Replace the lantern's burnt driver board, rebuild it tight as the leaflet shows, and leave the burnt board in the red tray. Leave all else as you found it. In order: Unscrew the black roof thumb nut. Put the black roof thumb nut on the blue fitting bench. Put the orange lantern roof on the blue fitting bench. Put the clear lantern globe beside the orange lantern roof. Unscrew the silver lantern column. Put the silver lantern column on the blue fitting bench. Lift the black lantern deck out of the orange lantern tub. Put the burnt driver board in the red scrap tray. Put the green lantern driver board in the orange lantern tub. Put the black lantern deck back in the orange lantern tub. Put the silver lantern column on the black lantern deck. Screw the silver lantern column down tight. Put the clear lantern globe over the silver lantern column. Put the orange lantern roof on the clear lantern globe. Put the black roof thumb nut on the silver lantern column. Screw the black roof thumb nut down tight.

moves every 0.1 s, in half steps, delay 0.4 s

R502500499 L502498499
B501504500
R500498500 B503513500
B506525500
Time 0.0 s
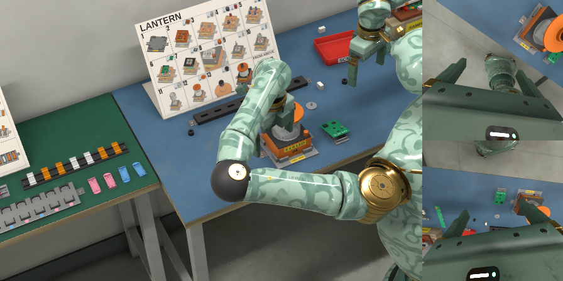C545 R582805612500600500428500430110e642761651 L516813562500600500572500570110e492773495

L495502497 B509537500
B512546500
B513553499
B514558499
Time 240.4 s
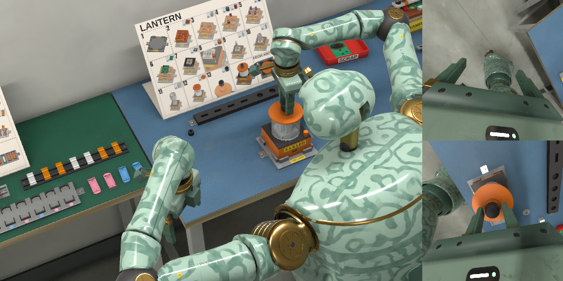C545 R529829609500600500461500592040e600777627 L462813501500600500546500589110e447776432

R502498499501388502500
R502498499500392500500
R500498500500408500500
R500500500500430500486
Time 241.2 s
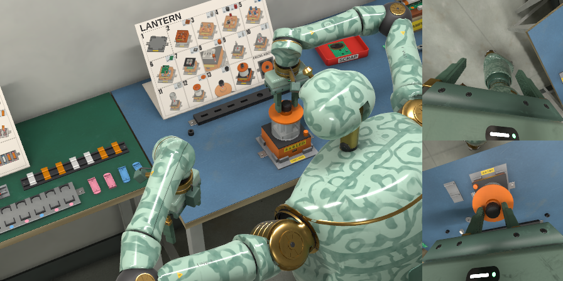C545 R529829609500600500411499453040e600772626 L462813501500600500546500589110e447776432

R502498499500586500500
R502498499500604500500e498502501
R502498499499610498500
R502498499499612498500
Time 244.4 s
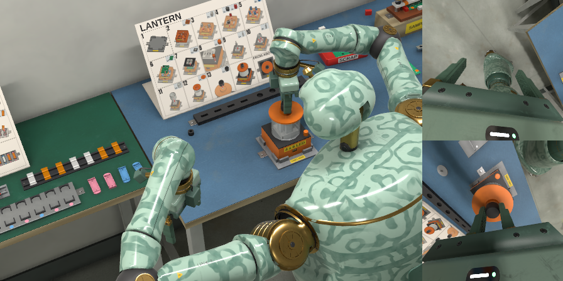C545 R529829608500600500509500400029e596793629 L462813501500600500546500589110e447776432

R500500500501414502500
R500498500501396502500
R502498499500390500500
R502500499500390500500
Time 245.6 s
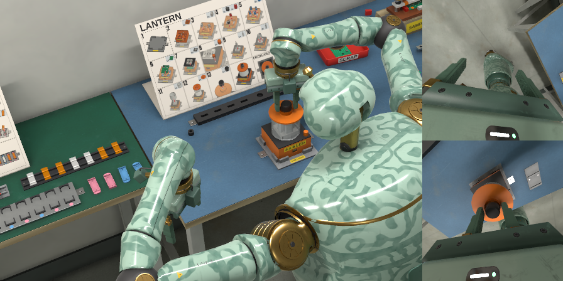C545 R529829608500600499597500525040e599784629 L462813501500600500546500589110e447776432

R502498499500388500500
R500498500500388500500
R502498499500388500500
R502498499501388502500
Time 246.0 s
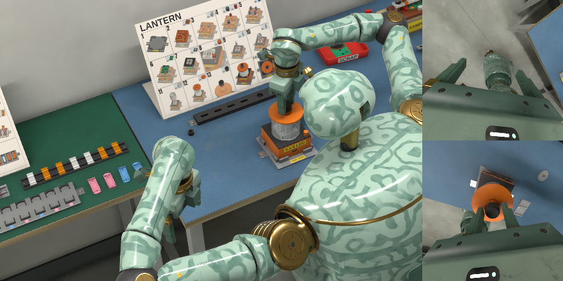C545 R529829609500600499544501590040e599780628 L462813501500600500546500589110e447776432

R502498499501390502500
R500500500500388500500
R500500500500388500500
R500498500500388500500
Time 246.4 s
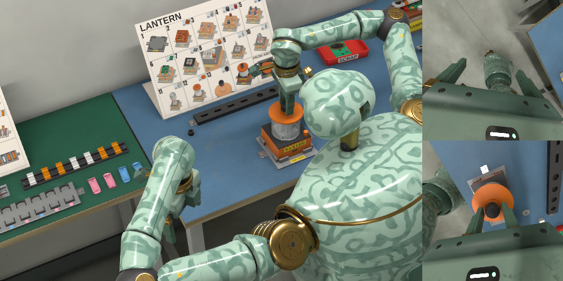C545 R529829608500600499460501592040e599777627 L462813501500600500546500589110e447776432

R502498499500386500500
R502498499501390502500
R502500499501408502500
R500500500500430500486
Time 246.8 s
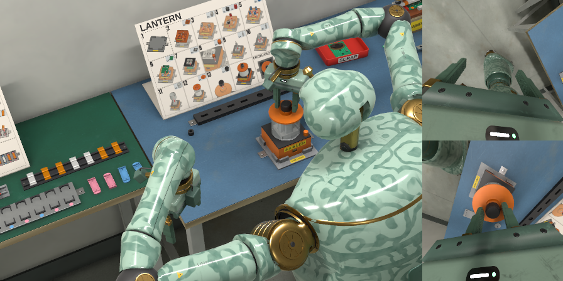C545 R529829609500600500402500520040e600773626 L462813501500600500546500589110e447776432

R500498500500466500500
R500498500500500500500
R502498499500532500500
R502498499500560500500
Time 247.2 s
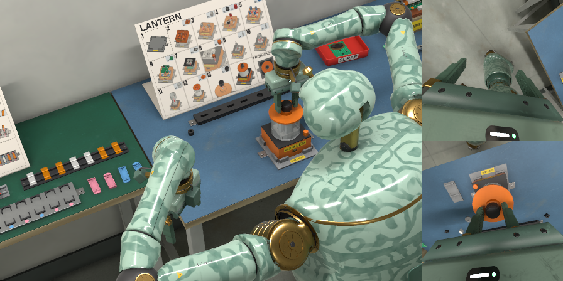C545 R529829608499600500412499453040e600772626 L462813501500600500546500589110e447776432

R502498499499586498500
R502498499499602498500e500504503
R502498499499610498500
R502498499499614498500
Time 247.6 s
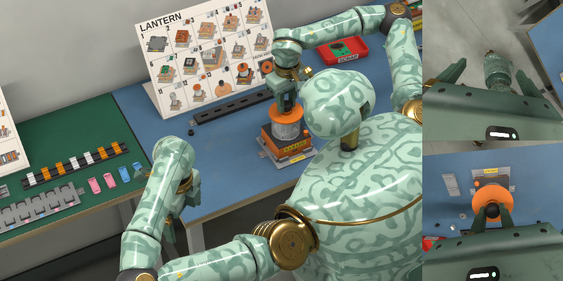C545 R529829608499600500411499455029e600772626 L462813501500600500546500589110e447776432

R502498499500614500500
R502498499500612500500
R502498499499612498500
R502498499499612498500
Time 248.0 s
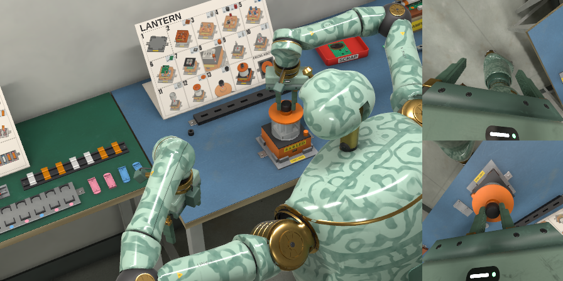C545 R529829608500600500402500519029e600773627 L462813501500600500546500589110e447777432

R502498499497612500500
R502498499498612501500
R502498499500612500500
R502498499497612500500
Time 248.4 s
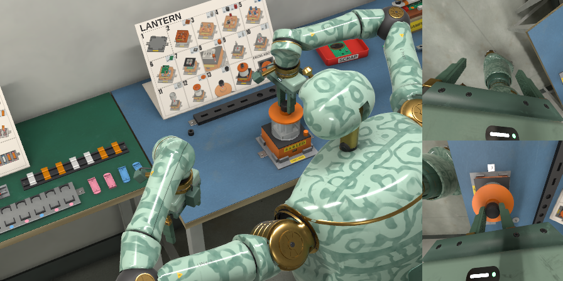C545 R529829608500600500451500587029e600776627 L462813501500600500546500589110e447777432

R502498499497612500500
R502498499500610500500
R500500500500612500500
R500500500500612500500
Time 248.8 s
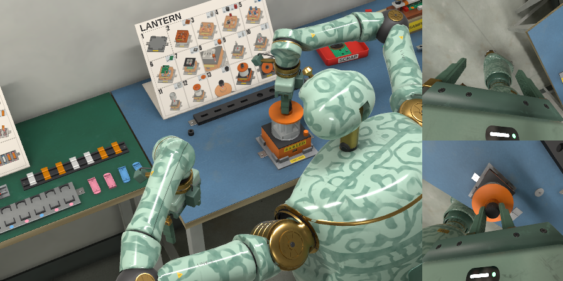C545 R529829608500600500534500594029e599780628 L462813501500600500546500589110e447777432

R502498499498612501500
R502498499498612501500
R500498500498614501500e498512501
R500500500500612500500
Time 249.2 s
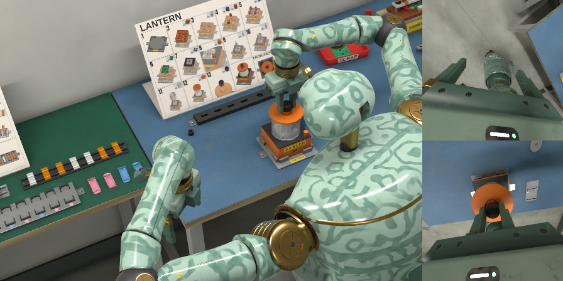C545 R529829608500600500593500536029e599783629 L462813501500600500546500589110e447776432

R500500500500614500500
R501498502498612501492
R500498500498594501500
R500500500500572500500
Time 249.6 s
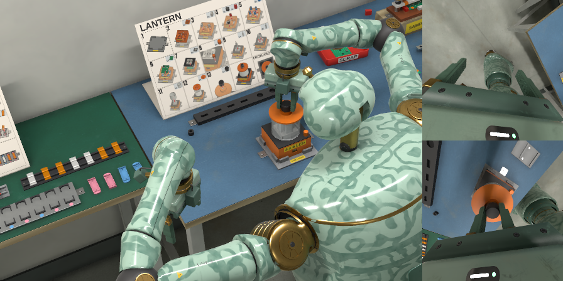C545 R529829608500600500583500444029e598788629 L462813501500600500546500589110e447777432

R500500500500544500500
R500500500500516500504
hold
hold
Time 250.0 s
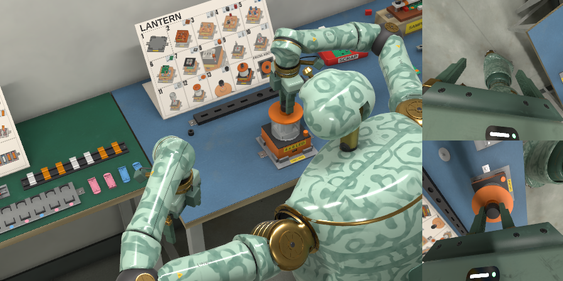C545 R529829608499600499522499403029e597792629 L462813501500600500546500589110e447777432

hold
hold
R500500500500502500511
hold
hold
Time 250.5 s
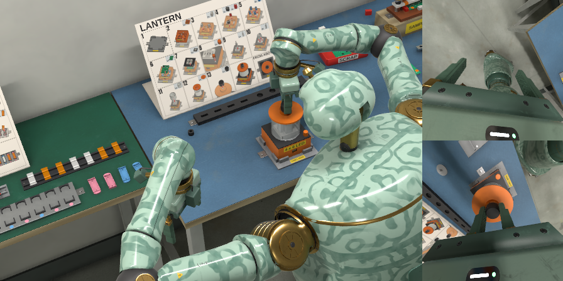C545 R529829608500600499510499401028e597792629 L462813501500600500546500589110e447777432

R502498499
R502486499
R502462499
R505440496500500500505
